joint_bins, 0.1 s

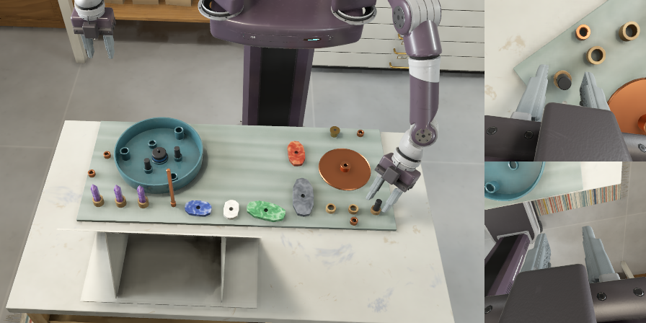R joints 53 14 16 102 -1 48 -53, 266 -489 1031, 0 0 -100, 0 -100 0, 42. L joints 17 49 39 62 57 29 -112, 546 248 799, 33 -33 -89, -70 -71 1, 42. Torso joints 707. Base. Camera 1348 -105 1972, -62 -1 -79, -3 100 2

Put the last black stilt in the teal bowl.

128 128 128 128 128 128 128 113 128 129 127 127 127 128 129 4 128 128 128 128
